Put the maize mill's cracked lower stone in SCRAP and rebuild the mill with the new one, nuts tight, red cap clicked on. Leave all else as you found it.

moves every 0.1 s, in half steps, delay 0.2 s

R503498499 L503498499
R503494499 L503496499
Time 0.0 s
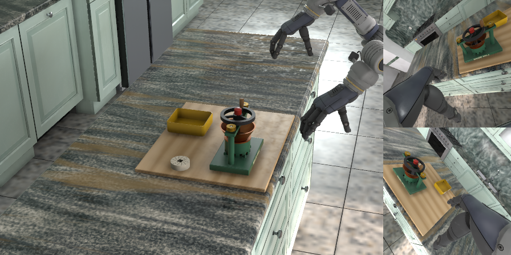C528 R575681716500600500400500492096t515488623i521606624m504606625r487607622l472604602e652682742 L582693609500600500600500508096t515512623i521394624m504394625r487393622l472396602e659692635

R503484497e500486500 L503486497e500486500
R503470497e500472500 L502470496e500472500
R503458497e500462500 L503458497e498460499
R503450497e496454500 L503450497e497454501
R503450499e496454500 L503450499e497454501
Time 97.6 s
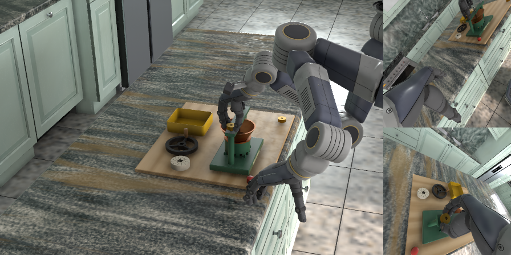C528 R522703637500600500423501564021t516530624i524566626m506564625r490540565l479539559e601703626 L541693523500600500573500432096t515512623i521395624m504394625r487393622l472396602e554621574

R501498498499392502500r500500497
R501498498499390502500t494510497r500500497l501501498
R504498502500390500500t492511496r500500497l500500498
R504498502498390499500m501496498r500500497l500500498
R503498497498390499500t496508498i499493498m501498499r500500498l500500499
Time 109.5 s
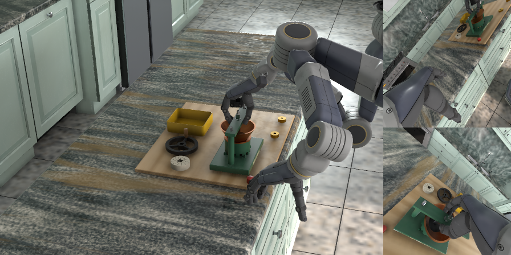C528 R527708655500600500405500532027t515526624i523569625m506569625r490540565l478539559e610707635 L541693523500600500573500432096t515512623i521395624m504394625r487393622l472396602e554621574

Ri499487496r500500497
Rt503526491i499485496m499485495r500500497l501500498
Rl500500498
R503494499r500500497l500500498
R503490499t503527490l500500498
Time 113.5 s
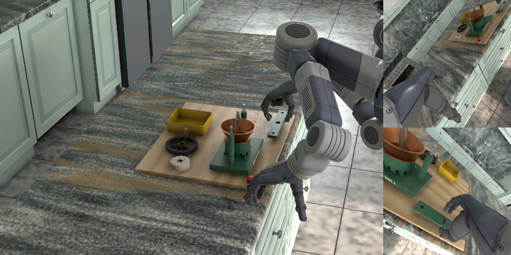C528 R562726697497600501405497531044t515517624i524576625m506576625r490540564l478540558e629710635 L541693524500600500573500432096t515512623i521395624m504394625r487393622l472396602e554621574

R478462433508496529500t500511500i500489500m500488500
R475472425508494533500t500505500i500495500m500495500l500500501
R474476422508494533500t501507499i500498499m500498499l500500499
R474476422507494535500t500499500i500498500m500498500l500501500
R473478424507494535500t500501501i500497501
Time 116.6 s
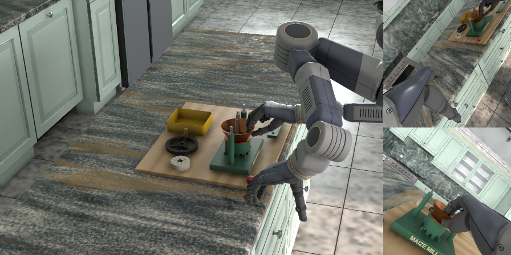C528 R538717653433573512428432514002t515539625i524556626m506556626r490540566l478539560e668700629 L541693523500600500573500432096t515512623i521395624m504394625r487393622l472396602e554621574

Rt507543472i495477488m498477486r500500497l501500497
Rt507541473r500500497l501500497
Rr500500497
R502492501r500500497l500500498
R502478501r500500497l500500498
R503462499
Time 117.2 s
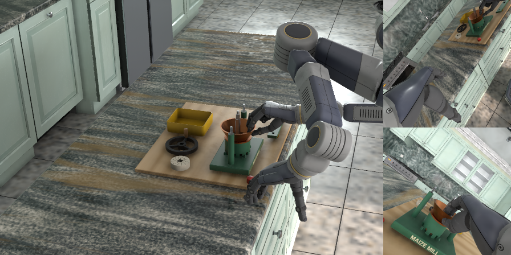C528 R538717653433573512428432514000t515542623i523555625m506554625r490540562l479539555e668700629 L541693523500600500573500432096t515512623i521395624m504394625r487393622l472396602e554621574

R503448499i496477488r500501497l500501498
R503434499
R503426499
R502424501r500501498l500501498
R501426503
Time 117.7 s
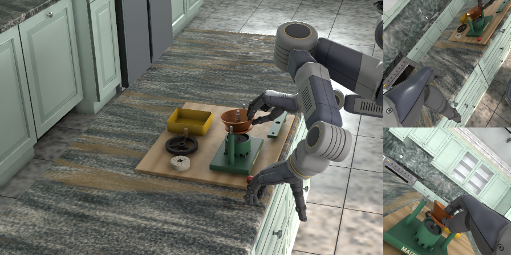C528 R538704653433573512428432514000t516542623i523555625m506554625r490541558l479540553e665701625 L541693523500600500573500432096t515512623i521395624m504394625r487393622l472396602e554621574

R500432506500502500500
R501450520500506500500t505539474r499502499l500501500
R499474540501510503500
R496500561501516503500
R494522578500520500500
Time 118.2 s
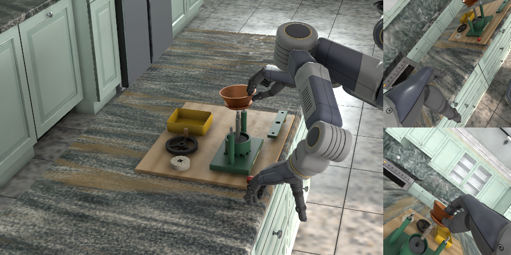C528 R538688656434573515428432516000t516542623i523555625m506554625r490543556l478542551e656705626 L541693523500600500573500432096t515512623i521395624m504394625r487393622l472396602e554621574

R492540588500522500500
R492548588500522500500
R494556584500522500500
R496562578501522503500
R497566576501520503500
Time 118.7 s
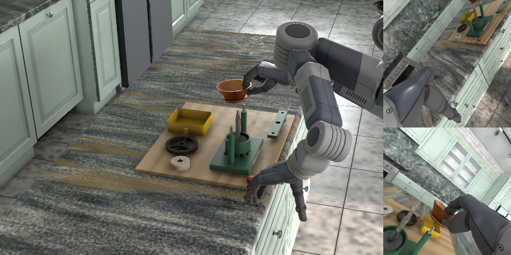C528 R536697679438573527433432529000t516542623i523555625m506554625r490543556l478542551e649707626 L541693524500600500573500432096t515512623i521395624m504394625r487393622l472396602e554621574

R496568574502520501500
R495568576502520501500
R493568575500518500500
R495566571500518500500
R498564564500518500500
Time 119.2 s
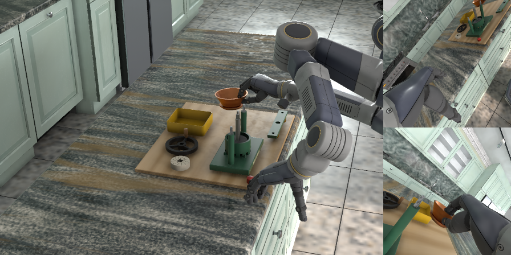C528 R534716701443573539440432541000t516542623i523555625m506554625r490543556l478542551e641709629 L541693524500600500573500432096t515512623i521395624m504394625r487393622l472396602e554621574

R498556551502514501500
R499542534502510501500
R500528515t502521490i498488495m499488494
R502514505t500499500i500499500m500499500
R504504500500502500500t500499500i500502500m500501500
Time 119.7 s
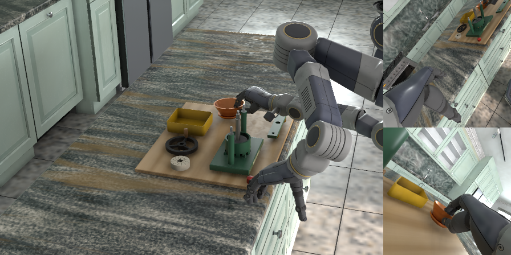C528 R532732716449573545445432548000t516542623i523555625m506554625r490543556l478542551e635710633 L541693524500600500573500432096t515512623i521395624m504394625r487393622l472396602e554621574

Rt500498500i500503500m500503500
Rt500498500i500504500m500503500
R502500501t500492500i500508500m500508499r500499502l500499501
Rt500491500r501496503l501498505
Rt499493501i500503500r500499505l500499503
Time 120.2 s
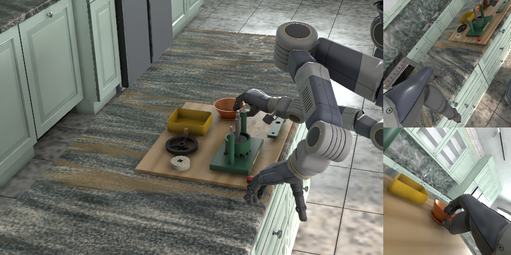C528 R532733716449573545445432549006t516538623i523559625m507558626r490543556l478542551e635710633 L541693524500600500573500432096t515512623i521395624m504394625r487393622l472396602e554621574

Rr500499503l501498505
R503496497500500500500r500501505l501499504
R506492496t500499500
R509486493r500501503
R515476491500498500500r500500502l500500501
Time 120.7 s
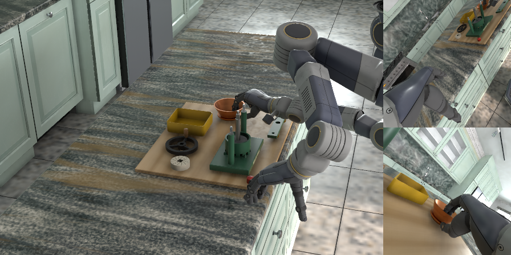C528 R533733716449573545445432549019t515530624i523564625m507564625r490541563l479539558e635710633 L541693524500600500573500432096t515512623i521395624m504394625r487393622l472396602e554621574

R515464485498498499500l500500501
R510450476497496497500r500499501
R504442463495492491500t500497500i500504500m500503500r500499501
R498434447491490485500
R492432434489488480500t500497500
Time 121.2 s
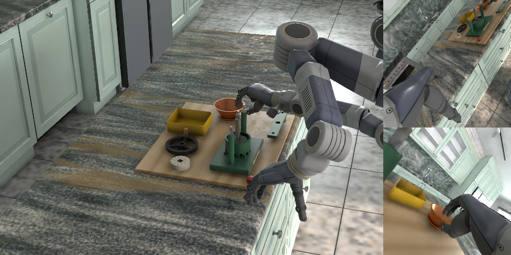C528 R535724711450575543443434549020t515529624i523564625m507565625r490541565l479539559e639709630 L542693524500600500573500432096t515512623i521395624m504394625r487393622l472396602e554621574

R487432426488484478500
R487436421486482475500
R488438417486484475500
R488442417486484475500
R488450417485482474500
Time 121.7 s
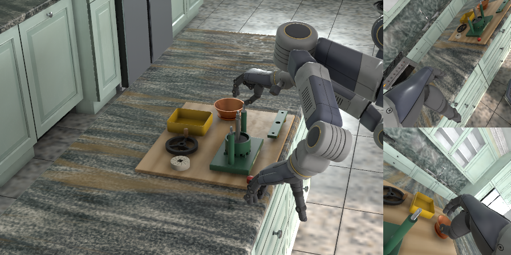C528 R532706691461588527425453546027t515526624i523568625m507567625r490540566l479539559e633710636 L541693523500600500573500432096t515512623i521395624m504394625r487393622l472396602e554621574

R487462415483482473500
R486474414485482474500e423486544
R487484417485484474500
R491492427486486477500
R493496443490488483500
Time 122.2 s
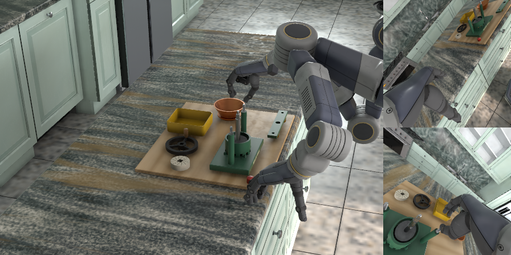C528 R529696666481598510410478537027t515526624i523568625m507567625r490540566l479539559e613708648 L541693524500600500573500432096t515512623i521395624m504394625r487393622l472396602e554621574

R495498464494492489500
R499500480496496494500
R501500492
hold
hold
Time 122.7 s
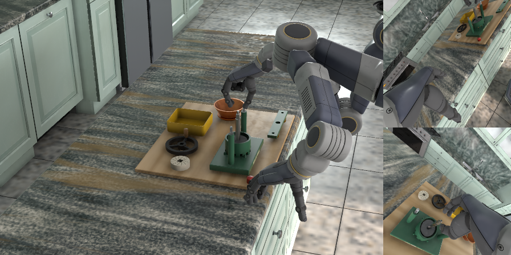C528 R527695655492600502405492531027t515526624i523568625m507567625r490540566l479539559e606705649 L541693523500600500573500432096t515512623i521395624m504394625r487393622l472396602e554621574

hold
hold
R503508499
R503518499
R503530499503500499500
R503540499
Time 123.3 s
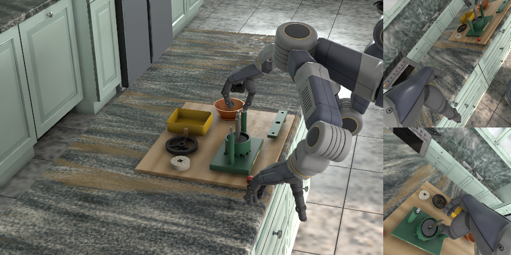C528 R527697655492600501405492531027t515526624i523568625m507567625r490540566l479539559e607706649 L541693524500600500573500432096t515512623i521395624m504394625r487393622l472396602e554621574

R501542498
R502540501t500505500i500496500m499497500
R502528501t500506500i500495500m499496500
R503514499i500495500m500496500
R503504499t500504500i500495500m500496500
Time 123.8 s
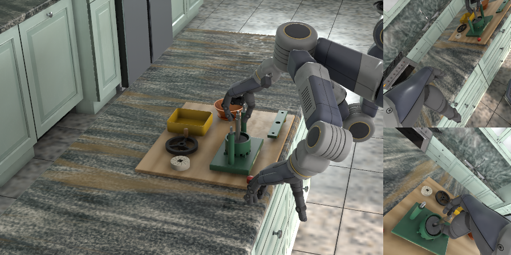C528 R527708655493600502405493531021t515529624i523565625m506565625r490540566l479539559e615708646 L541693523500600500573500432096t515512623i521395624m504394625r487393622l472396602e554621574

R503502499t500504500i500495500m500496500
Rt500504500i500495500m500496500
Rt500504500i500495500m500496500
Rt500499500i500495500m500496500
Rt500499500i500494500m500501500
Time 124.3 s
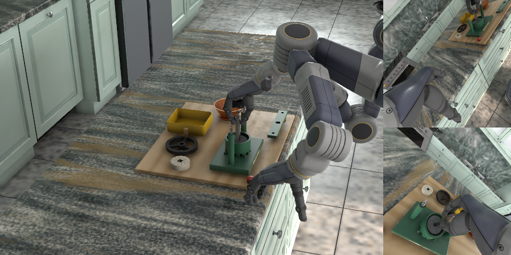C528 R527709655493600502405492531010t515534625i523557626m506560625r490540566l479539559e616709645 L541693523500600500573500432096t515512623i521395624m504394625r487393622l472396602e554621574

Rt501507498i500498499m500498499
Rt501516496i499496498m500496498r500500498l500500498
Rt502517494i499496497m500494497r500500497
Rt501514495i498494497m500493497r500500497l501500497
Rm499491497r500500497
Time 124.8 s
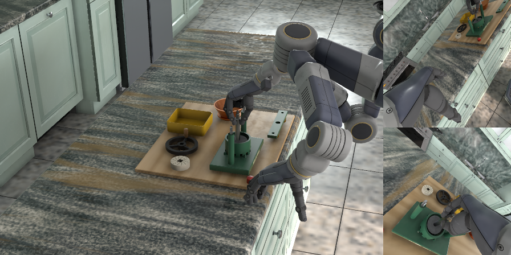C528 R527709655493600502405493531006t515536624i524555625m506560625r490540564l478539558e616709645 L541693523500600500573500432096t515512623i521395624m504394625r487393622l472396602e554621574

R502492501t501513496r500500497l501501498
R502482501r500500497l500500498
R502464501
R504444502i499494498r500500497l500500498
R507422509500496500500t501516495i499493498m500491496l500501498
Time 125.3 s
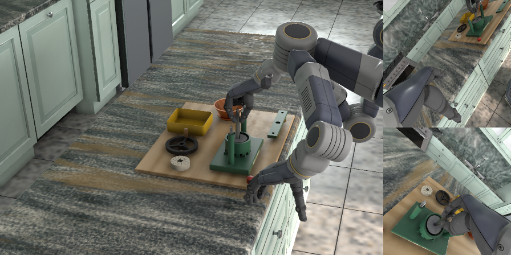C528 R527705655493600502405493531006t515536624i523555625m505559626r490540560l479540555e613708646 L541693524500600500573500432096t515512623i521395624m504394625r487393622l472396602e554621574

R509410519500492500500t501518493i499492497m500490495r500501498l500501498
R514410534500488500500t502519493i498491497m500489495l500501498
R521418550500484500500i498492497r499501499
R525440564500482500500t501519493m500489494r499501499l500501499
R530464575500484500500
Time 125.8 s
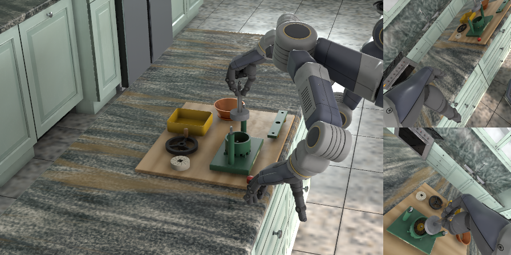C528 R530683662492600502403492522004t515537624i524554625m506559626r490541557l478541552e597700655 L541693523500600500573500432096t515512623i521395624m504394625r487393622l472396602e554621574

R534494581500486500500
R535522584500490500500r500501499
R533546578
R529560572500502500500
R527570567500506500500
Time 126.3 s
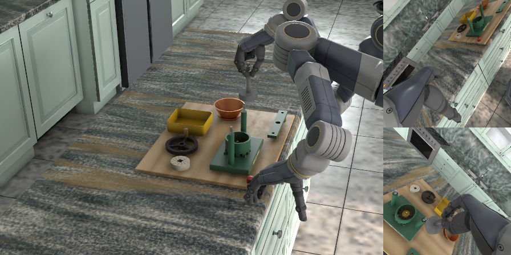C528 R538684685492600501401492511004t515537624i524554625m506559625r490542556l478542551e601700662 L542693524500600500573500432096t515512623i521395624m504394625r487393622l472396602e554621574

R525574564502508501500
R526574563502512501500
R526574563502516501500
R524572557502518501500
R521566550500518500500
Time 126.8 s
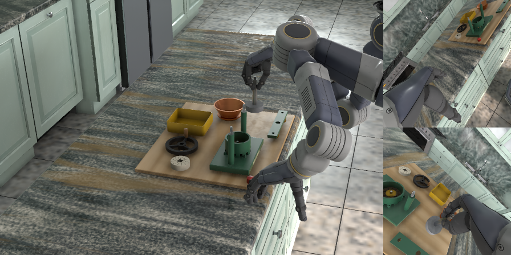C528 R545706703492600501402492521004t515537624i524554625m506559625r490542556l478542551e613706656 L541693524500600500573500432096t515512623i521395624m504394625r487393622l472396602e554621574

R514552534500514500500
R509540519502508501500t501514495i499495498m500491496r500501500
R506522507502504501500t500505499i500498500m500497499r500501500
R504508500t500499500i500501500m500501500r500499500
Rt500498500i500502500m500502500r500499500
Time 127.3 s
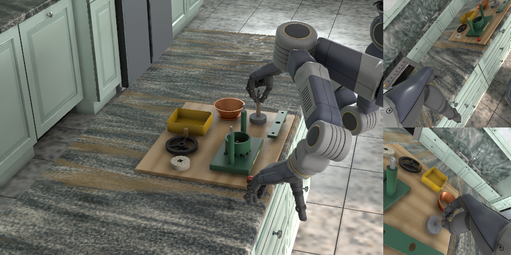C528 R548719712492600502405492531005t515536624i524554625m506559625r490543556l478542551e618708652 L541693524500600499573500432096t515512623i521395624m504394625r487393622l472396602e554621574

Rt500497500i500504500m500503500
Rt500496500i500504500m500504500
Rt500491500i500513500m500509500r500500503l501498502
R501498498t500493500i499511500m500506500r500499504l501497503
Ri500507500m500502500r500499507l500498505
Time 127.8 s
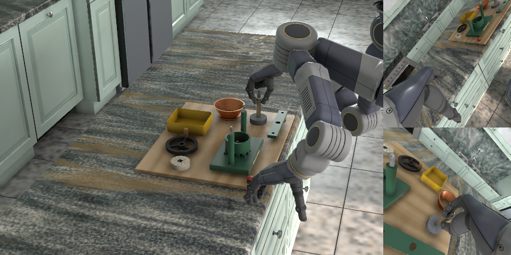C528 R549720712493600502405492531018t515531625i524561625m506566626r490542557l478541552e618708652 L541693524500600499573500432096t515512623i521395624m504394625r487393622l472396602e554621574

R501494498
R503486499r500499504l500500503
R503472499r500500502
R503452499r500500502l501500502
R500434494
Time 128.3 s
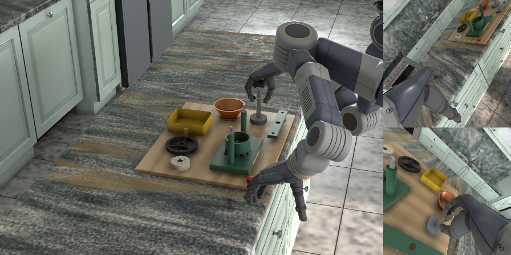C528 R549717712492600502405492531027t515526625i524568625m506568626r490540564l478539557e617708653 L541693524500600500573500432096t515512623i521395624m504394625r487393622l472396602e554621574

R497426486l501500502
R492432471l500500501
R484450448499500497500l500500501e486492514
R476472427t500494500i500506500m500506500
R469488412499500497500t500485500i500514500m500515500
